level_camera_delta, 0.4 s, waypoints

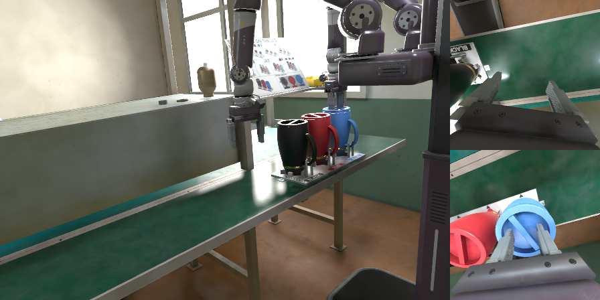R 471 224 1401, 0 100 0, 83 0 55, 47. L 52 252 1042, 0 100 0, -94 0 -34, 94. Base. Camera 1197, -2 25 97, 100 9 0

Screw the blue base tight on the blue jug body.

R501500500500501500453 L501500500499501500500 B500500500
